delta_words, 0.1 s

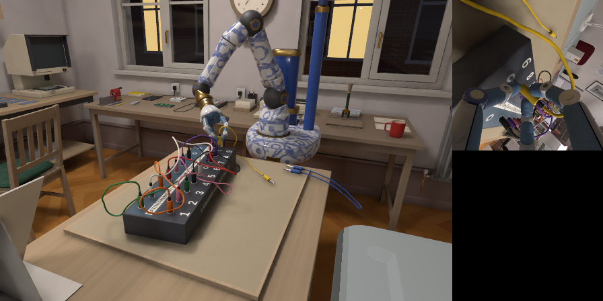R -23 363 1054, 31 59 -75, 18 -81 -56, 16, tips 0 -21 147, 12 5 146, -13 6 146. Base. Camera 478, 0 36 93, 100 -1 0

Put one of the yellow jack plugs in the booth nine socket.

R right 1 down 6 away 1 tipaway 0 close 15t500500500i491500496m510498496
